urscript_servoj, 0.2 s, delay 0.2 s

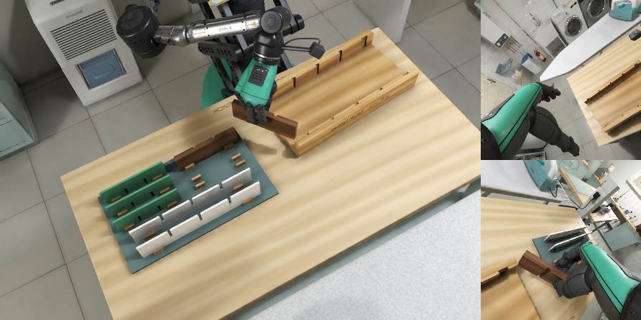R joints 90 46 -68 99 48 -115 95, 565 -264 123, -3 0 -100, 53 -85 -1, 9, tips 15 33 124, 25 58 126, 7 58 126, -10 42 56, -22 42 51. L joints 133 45 -72 102 90 -105 56, 456 149 385, 0 0 -100, -100 0 0, 96, tips 15 12 123, 21 -106 124, 4 -106 125, -13 -107 122, -28 -104 102. Torso joints 205. Camera 1148 -563 1038, -48 18 -86, 50 86 -9
servoj([1.5740, 0.7972, -1.1884, 1.7253, 0.8368, -2.0094, 1.6560]) # right
rq_move(230) # right
set_thumb([0.015, 0.033, 0.124]) # right
set_index([0.025, 0.058, 0.126]) # right
set_middle([0.007, 0.058, 0.126]) # right
set_ring([-0.010, 0.042, 0.056]) # right
set_little([-0.022, 0.042, 0.051]) # right
servoj([2.3145, 0.7933, -1.2540, 1.7786, 1.5731, -1.8404, 0.9780]) # left
rq_move(0) # left
set_thumb([0.015, 0.012, 0.123]) # left
set_index([0.021, -0.106, 0.124]) # left
set_middle([0.004, -0.106, 0.125]) # left
set_ring([-0.013, -0.107, 0.122]) # left
set_little([-0.028, -0.104, 0.102]) # left
set_torso([0.205])

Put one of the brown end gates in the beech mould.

servoj([1.9082, 0.6491, -1.6259, 1.5799, 1.1918, -2.0107, 2.0808]) # right
rq_move(255) # right
set_thumb([0.017, 0.045, 0.120]) # right
set_index([0.023, 0.051, 0.124]) # right
set_middle([0.006, 0.052, 0.123]) # right
set_ring([-0.011, 0.042, 0.057]) # right
set_little([-0.021, 0.041, 0.052]) # right
